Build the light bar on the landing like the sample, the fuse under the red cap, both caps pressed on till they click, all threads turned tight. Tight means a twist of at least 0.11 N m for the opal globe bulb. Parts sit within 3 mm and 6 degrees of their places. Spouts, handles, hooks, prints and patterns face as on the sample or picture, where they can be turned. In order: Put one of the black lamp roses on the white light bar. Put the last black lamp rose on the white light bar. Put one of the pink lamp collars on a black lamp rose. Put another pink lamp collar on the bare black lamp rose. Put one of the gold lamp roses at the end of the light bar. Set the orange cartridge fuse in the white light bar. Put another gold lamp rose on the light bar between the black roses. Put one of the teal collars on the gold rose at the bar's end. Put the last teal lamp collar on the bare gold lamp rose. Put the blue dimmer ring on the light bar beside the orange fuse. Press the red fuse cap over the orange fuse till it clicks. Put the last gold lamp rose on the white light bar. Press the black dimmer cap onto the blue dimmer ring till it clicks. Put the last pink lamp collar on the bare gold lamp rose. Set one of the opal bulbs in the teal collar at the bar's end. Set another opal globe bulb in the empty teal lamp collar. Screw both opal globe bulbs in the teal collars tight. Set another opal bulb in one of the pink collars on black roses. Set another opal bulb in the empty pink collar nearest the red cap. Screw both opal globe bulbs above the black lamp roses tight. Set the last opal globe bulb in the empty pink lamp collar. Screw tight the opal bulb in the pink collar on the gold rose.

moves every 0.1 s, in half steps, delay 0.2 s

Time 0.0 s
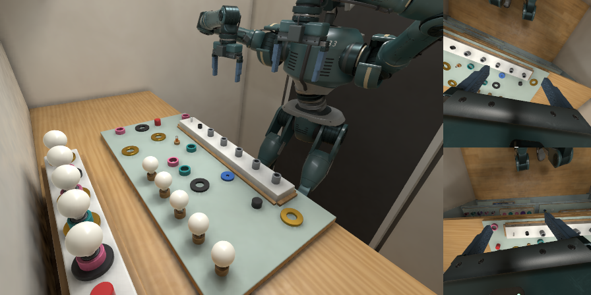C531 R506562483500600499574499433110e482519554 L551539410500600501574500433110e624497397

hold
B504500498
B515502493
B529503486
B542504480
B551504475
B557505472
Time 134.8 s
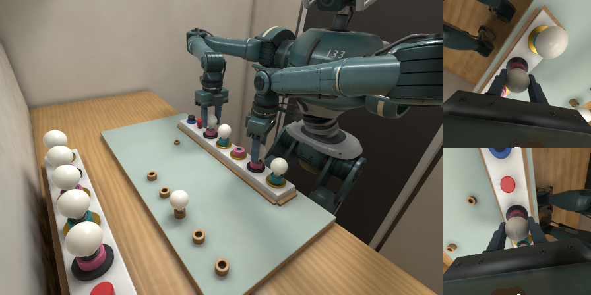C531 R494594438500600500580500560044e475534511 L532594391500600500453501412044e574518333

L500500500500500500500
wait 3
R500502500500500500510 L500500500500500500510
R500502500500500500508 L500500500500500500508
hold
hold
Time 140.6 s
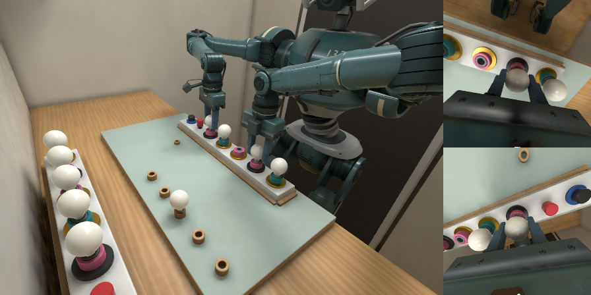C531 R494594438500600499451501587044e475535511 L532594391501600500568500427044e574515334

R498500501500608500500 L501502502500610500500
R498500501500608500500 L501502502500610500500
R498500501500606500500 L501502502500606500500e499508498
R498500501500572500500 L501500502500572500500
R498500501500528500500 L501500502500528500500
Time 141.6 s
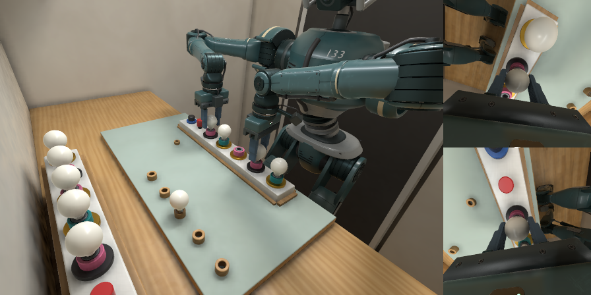C531 R494594438500600499581501558044e475535511 L532594391501600500434501424044e574519333

hold
R502500499500496500500 L499500498500496500500
R500500500500462500500 L499500498500462500500
R500500500500420500500 L500500500500418500500
R500500500500398500500e499494498 L500500500500396500500e499488504
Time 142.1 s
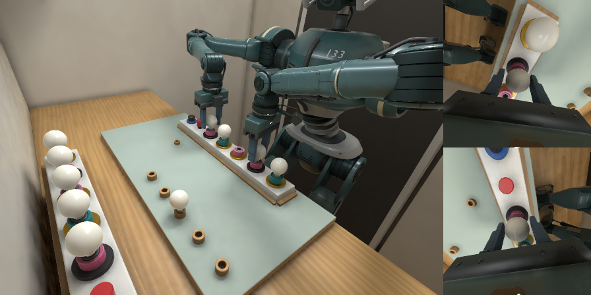C531 R494594438500600499581501558052e475535511 L532594391501600500435501424052e574519333

R500500500500392500500 L500500500502392499500
R500500500500392500500 L500500500502392499500
R500500500500392500500 L499500498500392500500e500484506
R500500500500392500500 L500500500500390500500
R500500500500392500500e500494500 L500500500500390500500
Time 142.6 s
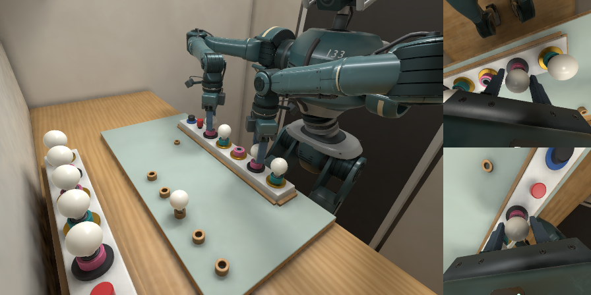C531 R494594438500600499504501600052e475535511 L532594391501600501520501402052e574517333

R500500500500390500500 L500500500499390498500e498484507
R500500500500392500500 L500500500500392500500
R500500500500392500500 L500500500500392500500
R500500500500392500500 L500500500500390500500e499482509
R500500500500392500500 L500500500500390500500
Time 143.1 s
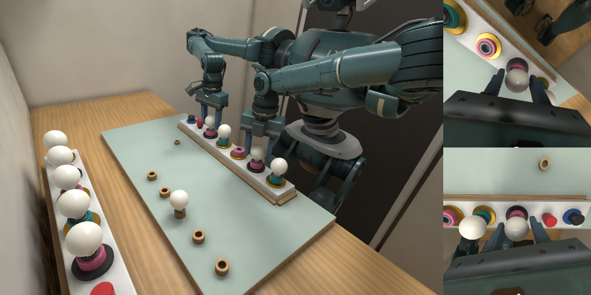C531 R494594438500600500417500555052e475534511 L532594391500600500595500467052e573513335

R500500500500390500500 L500500500500390500500e499480511
R500500500500392500500 L500500500502392499500
R500500500500392500500 L500498500500392500500
R500500500500392500500e500494500 L500500500500390500500e498476513
R500500500500392500500 L500500500500390500500
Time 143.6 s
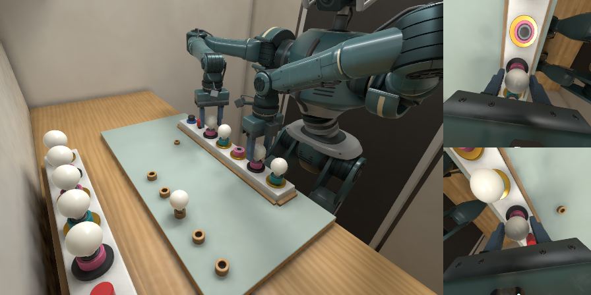C531 R494594438499600499410499457052e475535511 L532594391501600501576499565052e573508337

R502500499500392500500 L500500500500390500500
R502500499502392499500 L500500500500392500500e499476517
R500500500502392499500 L500500500500392500500
R500500500500394500500e500496500 L500500500500394500500
R500500500500428500500 L500500500500428500500
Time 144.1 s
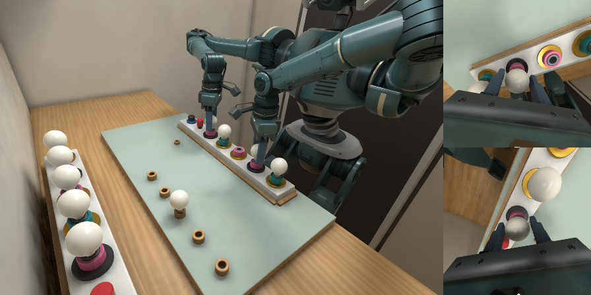C531 R494594438499600500490500400052e475534511 L532594391500600501483500599052e573502341

R500500500500472500500 L500500500500472500500
hold
R500500500500500500489 L499500498500500500489
hold
L500500500
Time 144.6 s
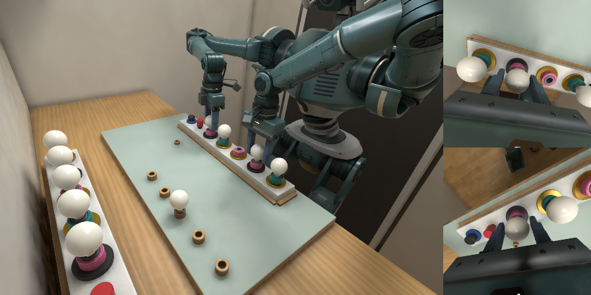C531 R494594438499600500542500409052e475534511 L532594391500600500435500576052e573498344

hold
R500500500500504500500 L500500500500504500500
R500500500500538500497 L500500500500538500497
R500500500500580500497 L500500500500580500497
R500500500500602500497 L500500500500604500497e500520485
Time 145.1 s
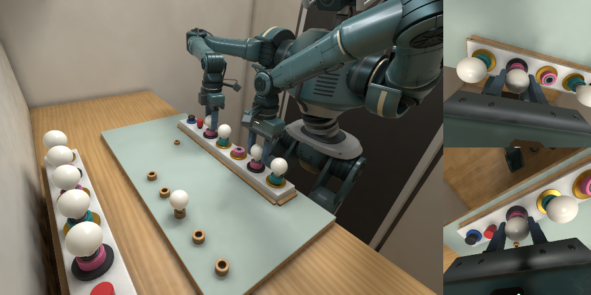C531 R494594438499600500541500409044e475534511 L532594391500600500436500577044e573498344

R500500500500608500497 L500500500500608500500
R500500500500608500497e500498500 L500500500500608500500
R500500500500608500500 L500500500500610500500
R500500500500608500497 L500500500500610500500
R501500502500608500500e501498502 L500500500500608500500e502514493
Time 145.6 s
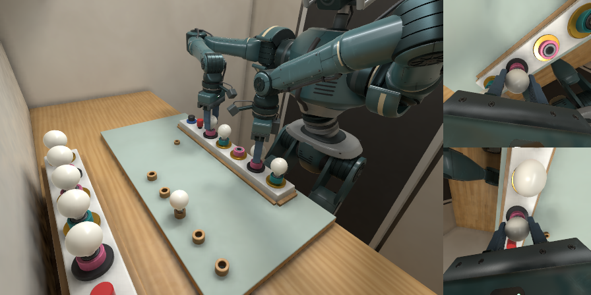C531 R494594438500600500445500417044e475535511 L532595391501600501531499595044e573504339

R501500502501608502500 L500500500500608500500
R501500502501608502500 L500500500501610502500
R501500502500608500500 L500500500501610502500
R501500502500608500500e501498504 L500500500500608500500
R501500502501608502500 L500500500500608500500
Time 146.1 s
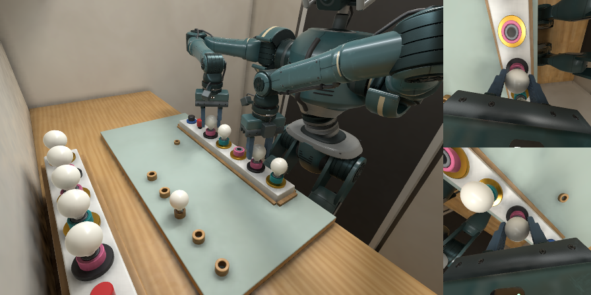C531 R494594438500600500400500504044e474535511 L532595391501600501598499521044e573509336

R501500502500608500500 L500500500501610502500
R501500502500608500500e500498500 L500500500501610502500e503512495
R503500501500608500500 L500500500501610502500
R503500501500610500500 L500500500501610502500
R503500501500610500500 L498500501501608502500
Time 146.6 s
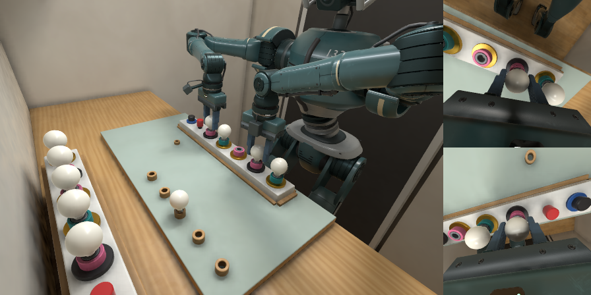C531 R494594438500600499451500587044e475535511 L532595391501600500568500427044e573514334

R503500501500608500497e500498500 L498500501500608500500
R503500501500608500500 L498500501500610500500
R502500499500608500500 L498500501501610502500
R502500499500604500500 L498500501501606502500e503508497
R502500499500570500500e500496500 L498500501500572500500e502498499
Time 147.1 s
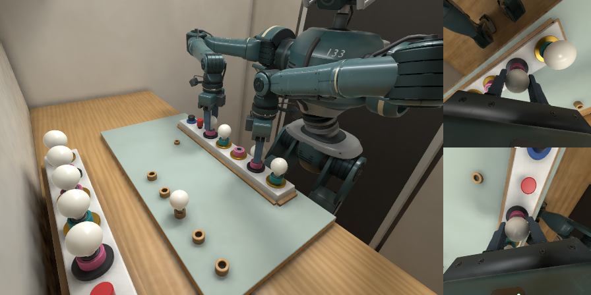C531 R494595438499600499541501591044e475535511 L532595391501600500482500402044e573518333

R502500499499528498500 L498500501500528500500
R502500499499506498497
R502500499500500500500
hold
R502500499500498500510 L498500501500500500510
R502500499500498500508 L498500501500500500508
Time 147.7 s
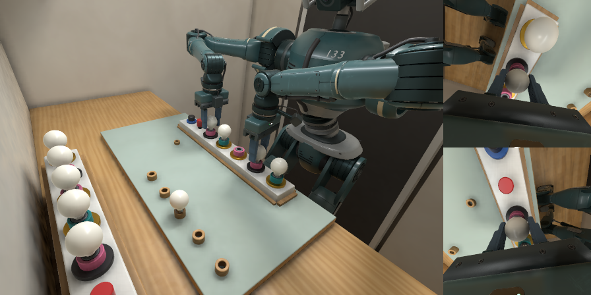C531 R494595438499600500581501558044e475535511 L532595391501600500434501424044e574519333

L501500502
R500500500500500500500
R500500500500498500500 L500500500500496500500
R500500500500464500500 L500500500500462500500
R500500500500420500500 L500500500500418500500
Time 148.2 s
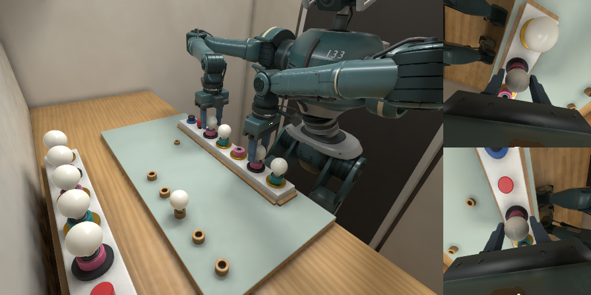C531 R494595438499600500581501559052e475535511 L532595391501600500435501424052e574519333

R500500500500396500500 L502500499502396499500
R498500501500392500500e500496500 L500500500502392499500e503488501
R498500501500392500500 L500500500500392500500
R500498500500392500500 L500500500499392498500
R500500500500392500500 L500500500500390500500e499486504
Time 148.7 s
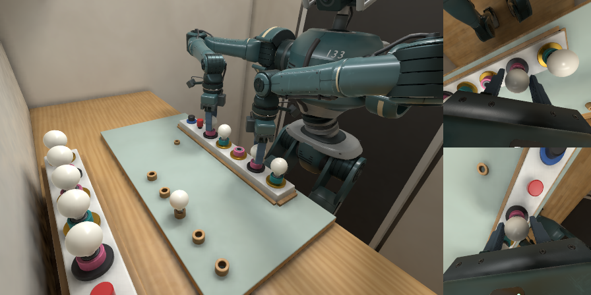C531 R494595438499600499513501599052e475535511 L532595391501600501510501401052e574518333

R500500500500392500500 L500500500500390500500
R500500500500392500500 L500500500500392500500
R500500500500392500500e499496498 L500500500500392500500e500484506
R500500500500392500500 L500500500500390500500
R500500500500392500500 L500500500500390500500e499482509
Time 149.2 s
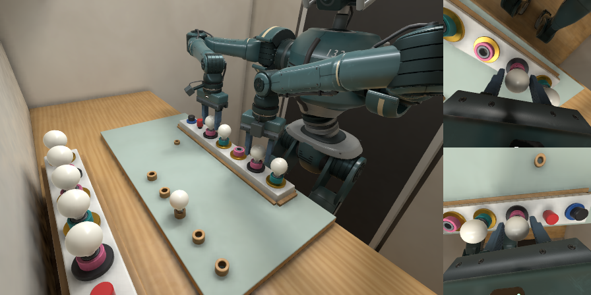C531 R494595438499600499422500563052e475535511 L532595391500600500591500458052e573514334

R500500500500392500500 L500500500500392500500
R500500500500392500500 L500500500502392499500e501482508
R500500500500392500500 L502500499502390499500
R500500500500392500500e501494496 L500500500500390500500
R500500500500392500500 L500500500499390498500
